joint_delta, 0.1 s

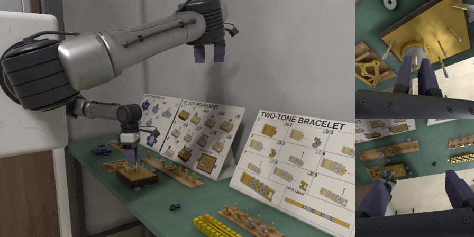R joints 108 1 -84 52 -79 105 -126, 607 22 452, 0 0 -100, 0 -100 0, 94. L joints 51 54 -73 124 64 -90 27, 392 234 82, 0 0 -100, -64 -77 0, 16. Torso joints 357. Base. Camera -39 -776 424, 53 83 -17, 84 -54 -2

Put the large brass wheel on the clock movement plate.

L520501515511528477505500
